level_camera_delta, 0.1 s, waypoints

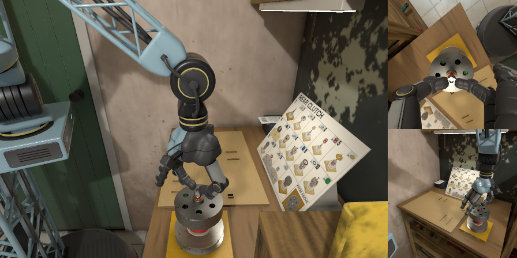R -6 391 435, 1 100 0, -79 0 62, 11, tips 0 -20 158, 30 100 175, 0 15 160, -30 96 176. Camera 570, -2 46 89, 100 4 0

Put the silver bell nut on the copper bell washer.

R500505500500500500489t500504498i500500500m500494497r500500500
